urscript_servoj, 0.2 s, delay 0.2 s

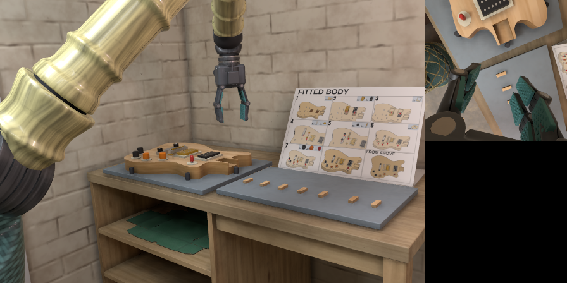R joints 145 30 30 95 -43 -69 -10, 772 -255 1096, 0 1 -100, 65 -76 0, 60. Torso joints 571. Camera -277 -815 1257, 84 51 -20, 50 -86 -6
servoj([2.5236, 0.5210, 0.5193, 1.6534, -0.7528, -1.1970, -0.1793])
rq_move(119)
set_torso([0.571])

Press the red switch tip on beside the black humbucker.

halt
